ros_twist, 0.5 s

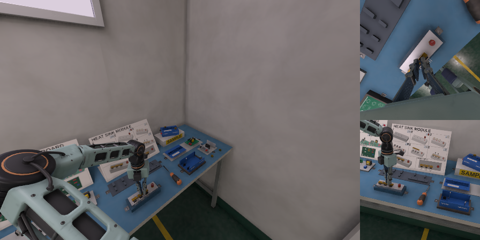R 389 -263 921, 1 0 -100, -80 -60 0, 8. Base. Camera -34 56 1569, 46 -78 -42, -86 -50 0

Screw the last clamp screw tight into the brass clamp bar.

twist: {linear: {x: 0.000, y: 0.000, z: 0.002}, angular: {x: -0.01, y: 0.01, z: 0.43}}
gripper: {position: 0.023}
cmd_vel: {linear: {x: 0.000, y: 0.000}, angular: {z: 0.000}}
